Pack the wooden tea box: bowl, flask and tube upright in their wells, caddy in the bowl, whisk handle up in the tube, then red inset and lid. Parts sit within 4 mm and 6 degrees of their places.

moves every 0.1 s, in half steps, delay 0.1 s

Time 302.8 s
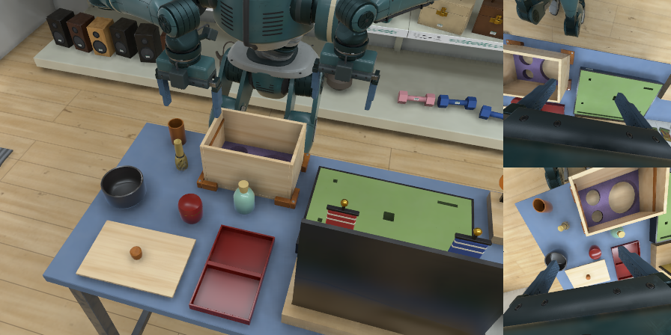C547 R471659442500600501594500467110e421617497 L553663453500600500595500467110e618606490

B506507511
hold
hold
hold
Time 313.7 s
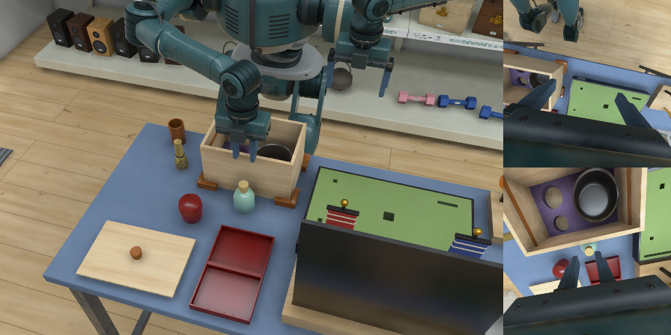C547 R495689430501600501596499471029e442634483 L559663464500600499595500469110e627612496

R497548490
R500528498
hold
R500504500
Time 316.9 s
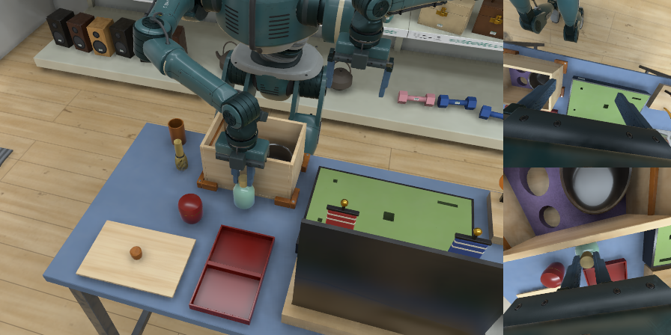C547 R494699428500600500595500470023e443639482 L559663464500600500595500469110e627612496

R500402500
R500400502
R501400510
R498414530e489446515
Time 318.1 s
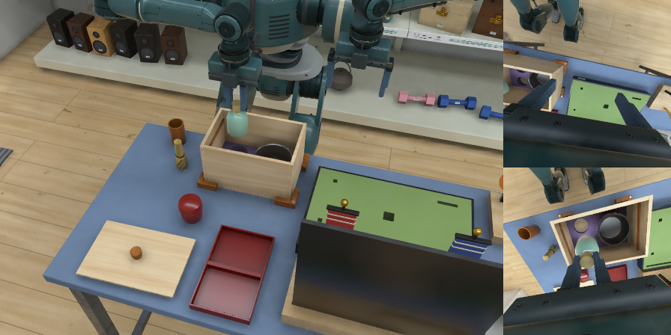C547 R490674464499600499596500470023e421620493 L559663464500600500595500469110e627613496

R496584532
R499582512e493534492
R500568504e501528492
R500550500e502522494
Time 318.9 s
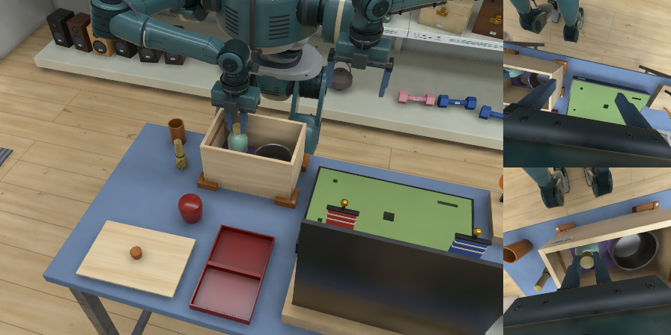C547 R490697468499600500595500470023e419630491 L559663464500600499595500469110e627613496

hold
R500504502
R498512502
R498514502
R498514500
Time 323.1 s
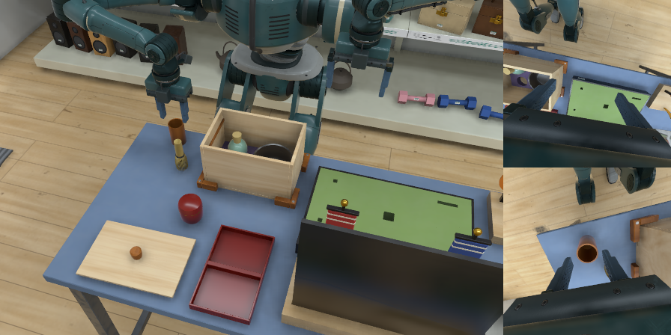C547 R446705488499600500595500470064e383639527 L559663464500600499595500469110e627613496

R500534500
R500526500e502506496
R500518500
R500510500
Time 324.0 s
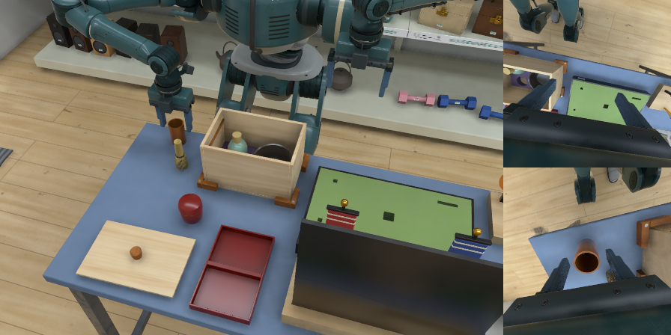C547 R446712488499600500595500470067e383641526 L559663464500600499595500469110e627613496

R500500500500500500460
R500500500500500500460
R500500500500500500460
R500500500500500500490
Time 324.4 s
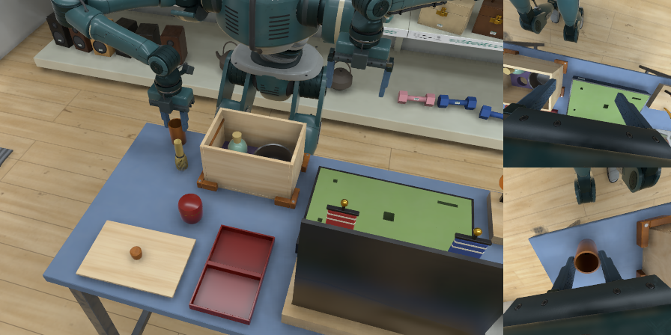C547 R446712488499600500595500470043e383641526 L559663464500600499595500469110e627613496

R500490500500500500490
R500474500500500500490
R502452500
R502426498
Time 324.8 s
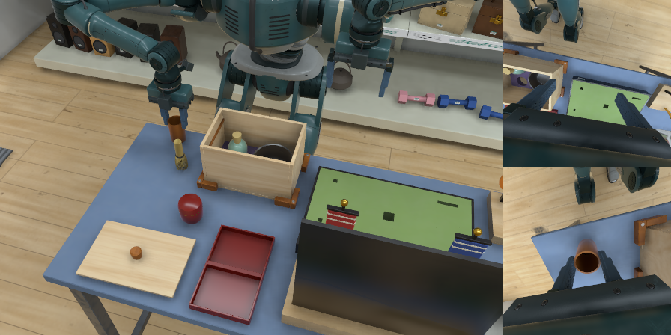C547 R446706488499600499595500470042e383639527 L559663464500600499595500469110e627613496

R509410491
R521406483e519448481
R534412470
R547424457
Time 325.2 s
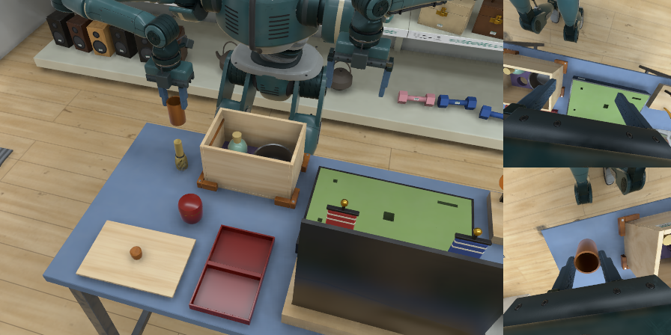C547 R449688485499600499595500470042e385631526 L559663464500600499595500469110e627612496

R558438446
R566448439
R572458437
R572468435e572472439
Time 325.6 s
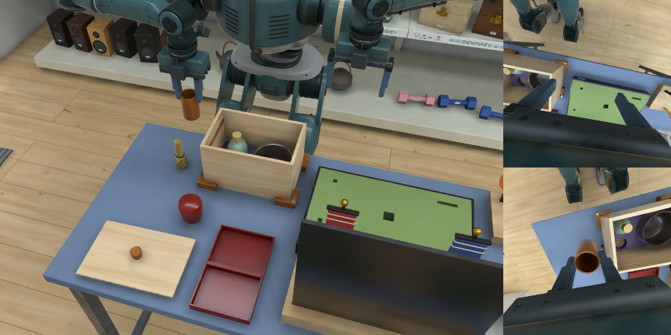C547 R465673471499600500596501470042e400622508 L559663464500600499595500469110e627612496

R574482433
R574498433
R566528439
R551562452
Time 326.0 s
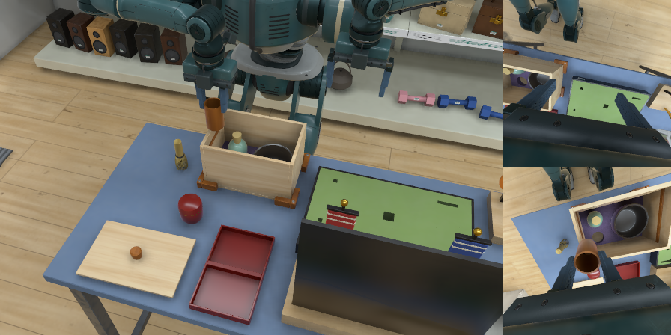C547 R479672458500600501595501470042e413619498 L559663464500600499595500469110e627612496

R532584470
R515596485
R504590494
R500574498e500530494
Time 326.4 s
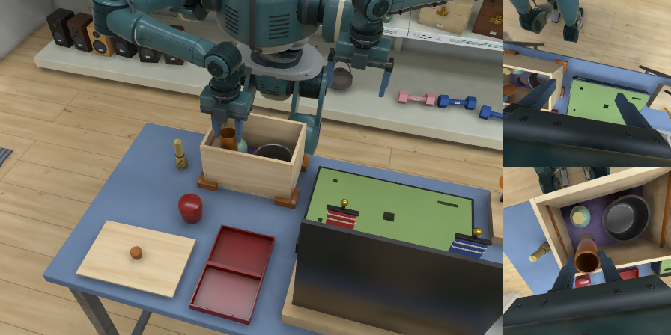C547 R485690452500600500595500470042e421628491 L559663464500600499595500469110e627612496

R500554502
R500536502
R500520500
R500508500
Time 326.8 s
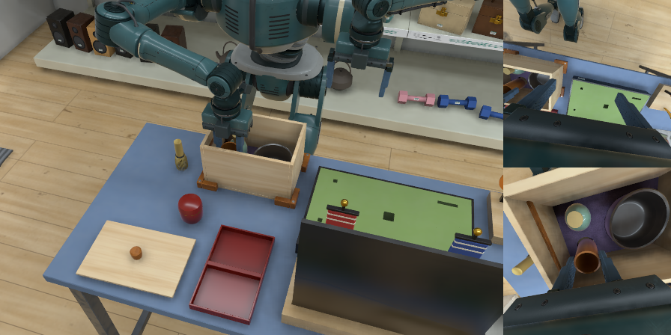C547 R485701452500600500595500470042e421634489 L559663464500600499595500469110e627612496

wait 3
R500500500
hold
R496506500
R494512500
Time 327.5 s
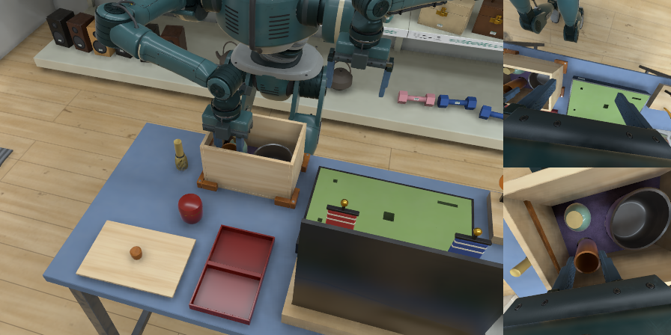C547 R485702452500600500595500470042e421634489 L559663464500600499595500469110e627612496

R496514500
R500516500
R500520500
R500524500
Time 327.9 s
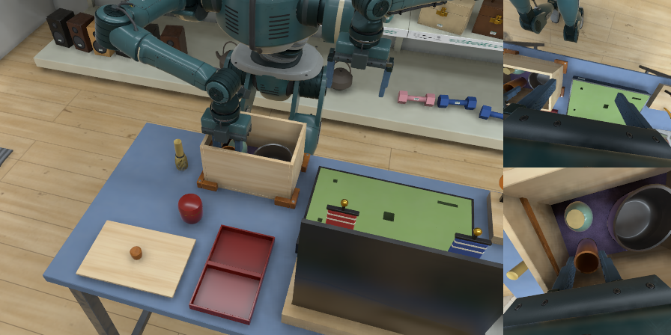C547 R484705452500600500595500470042e421636489 L559663464500600499595500469110e627612496

R500524500
R500518500
R500510500
hold
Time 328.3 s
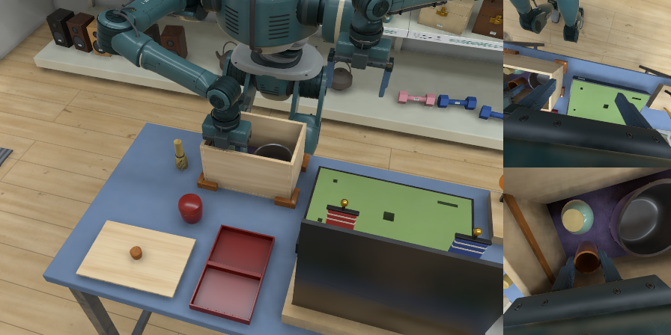C547 R484710452500600500595500470042e421638489 L559663464500600499595500469110e627612496

hold
R500502500502500500510
hold
hold
hold
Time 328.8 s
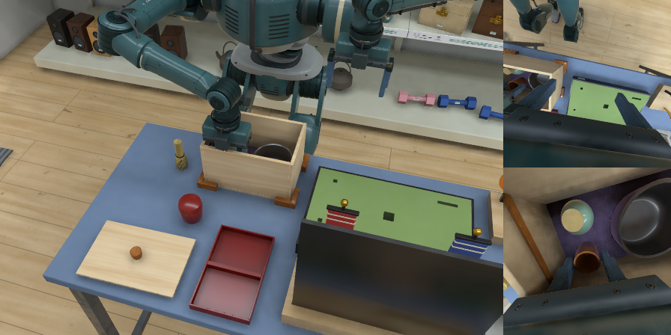C547 R484710452500600501595500470052e421639489 L559663464500600499595500469110e627612496

R500490498
R500474498498500500500
R500452500
R500432500
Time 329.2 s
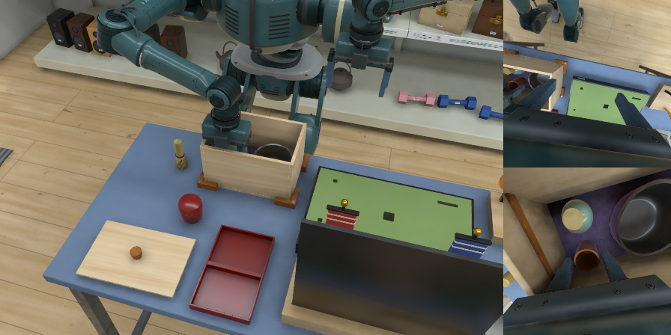C547 R484706452500600500595500470052e420636489 L559663464500600499595500469110e627612496

R496418494
R491408485
R478426467
R460462443
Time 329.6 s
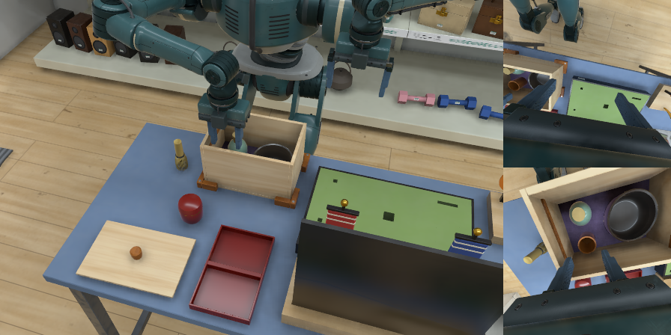C547 R483687450500600500595500470052e420628491 L559663465500600499595500469110e627612496

R449498427
R449528425
R451546427
R451552427
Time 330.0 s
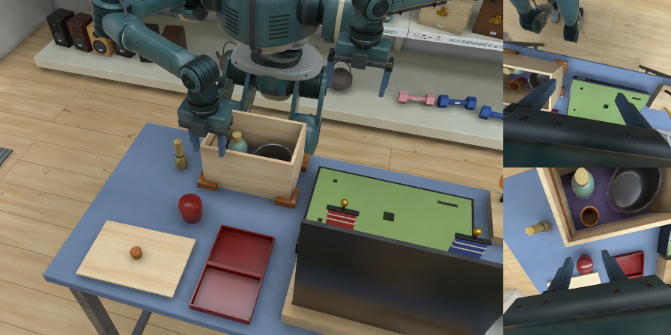C547 R472689434501600501595500470052e422633489 L559663464500600499595500469110e627612496

R457552435
R464550444
R475546462
R489538483
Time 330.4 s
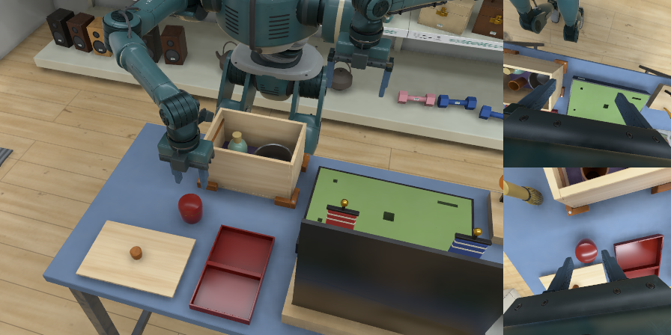C547 R463700421501600501595499470052e427640486 L559663464500600499595500469110e627612496

R498524496
R500510500
hold
hold
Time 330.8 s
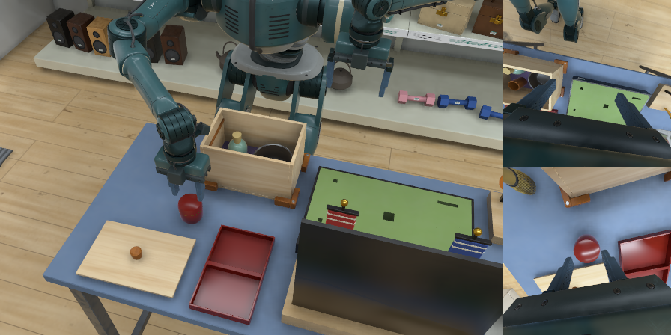C547 R462704420501600500595500470052e427642486 L559663464500600499595500469110e627612496

hold
R500506500500500500529
R500512500
R500516500
R500516500
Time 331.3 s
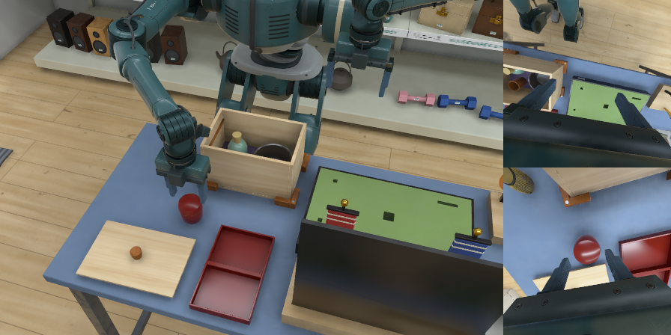C547 R462706420501600500595500470069e427642486 L559663464500600499595500469110e627612496

R500516500
R500516500
R500524500
R500530500
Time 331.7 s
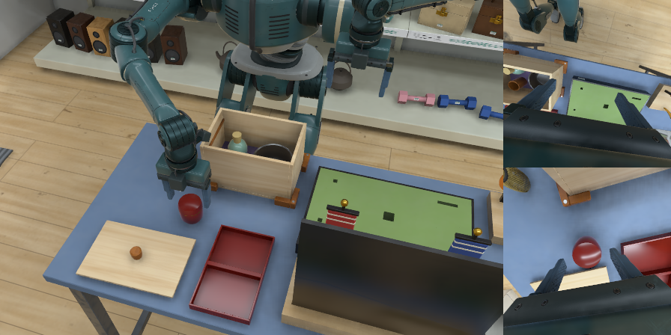C547 R462710420501600501595500470081e427645486 L559663464500600499595500469110e627612496

R500528500
R500520500
R500510500
hold
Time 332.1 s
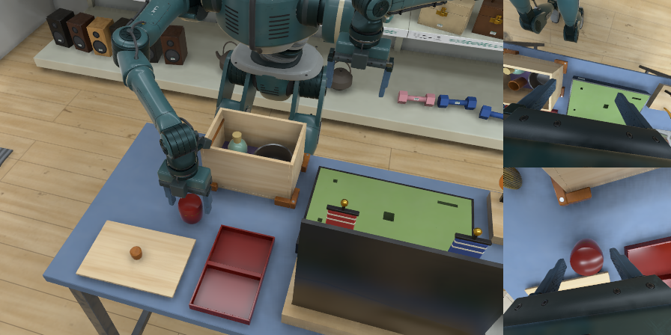C547 R462715420501600501595500470081e428647486 L559663464500600499595500469110e627612496

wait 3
R500500500500500500460
R500500500500500500460
R500500500500500500460
R500500500500500500460
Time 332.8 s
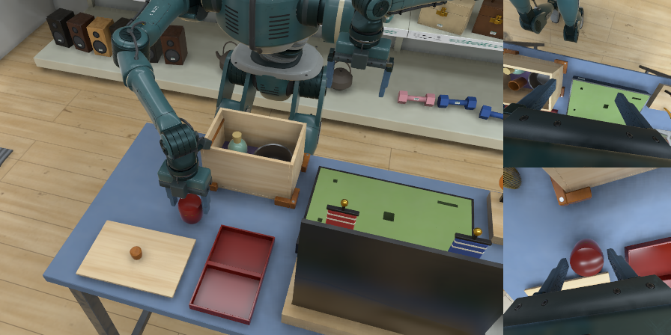C547 R462715420501600500595500470064e428648486 L559663464500600499595500469110e627612496

R500500500500500500460
R500500500500500500490
R500500500500500500490
R500500500500500500490
R500492500
R500476500
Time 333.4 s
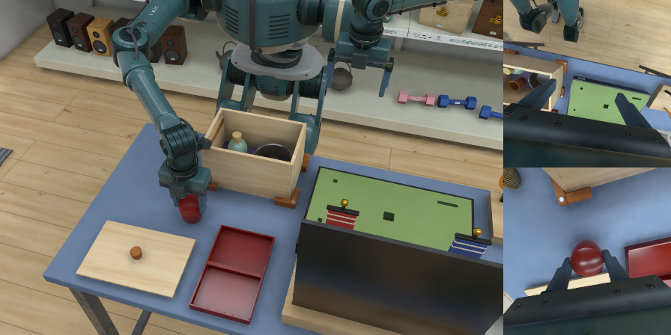C547 R462715420501600501595500470056e428647486 L559663464500600499595500469110e627612496

R504448500e498466500 Le500500500
R506422504
R513406509
R523404516
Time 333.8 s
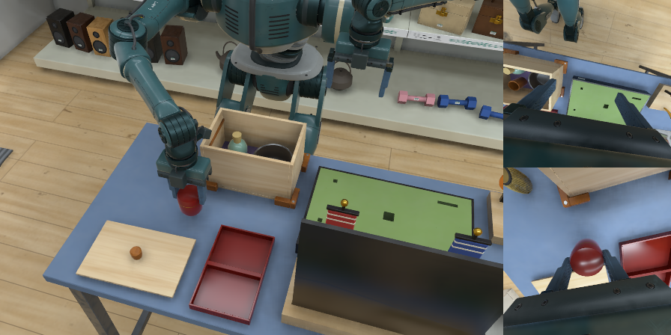C547 R463701421500600500595500470056e427638486 L559663464500600499595500469110e627612496

R536408524
R548416533
R561430540
R571444547
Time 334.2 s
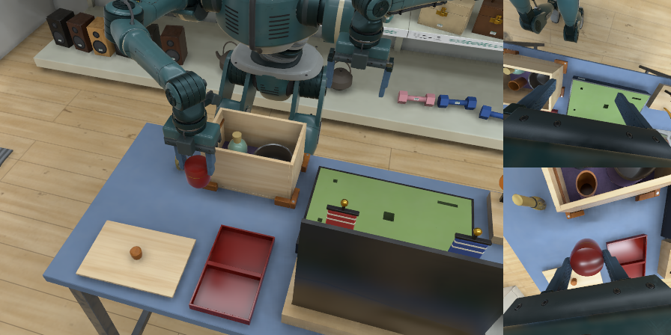C547 R472682427500600500595500470056e428628488 L559663464500600500595500469110e627612496

R578460551
R582472554
R586486556e532478498
R586498556
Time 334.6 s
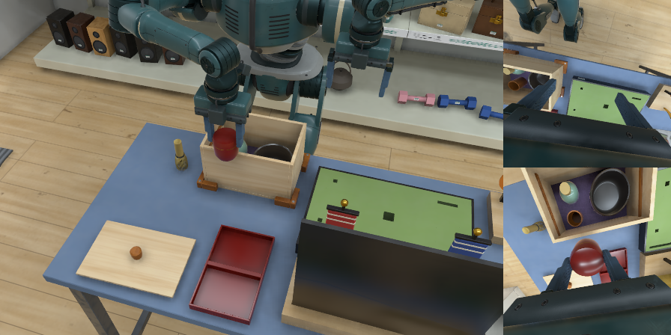C547 R487674437500600500596500470056e432624487 L559663464500600500595500469110e627612496

R582520554
R576542549
R561562540
R542578529
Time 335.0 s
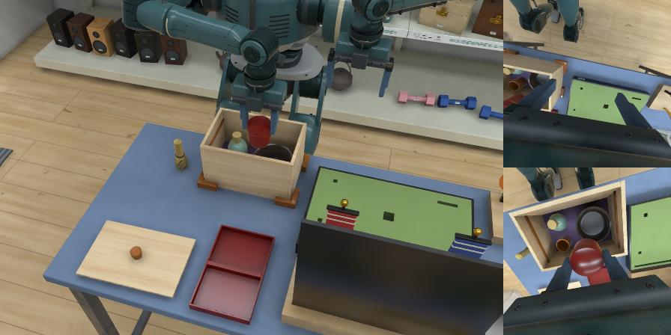C547 R506678448500600500595501470056e441623486 L559663464500600499595500469110e627612496

R525580518
R513570509
R506552504
R502536502
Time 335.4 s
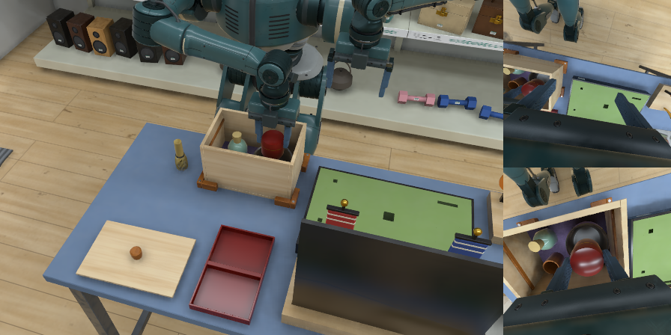C547 R513696453500600501595500470056e445632483 L559663464500600499595500469110e627612496

R500520500
R500508500
hold
hold
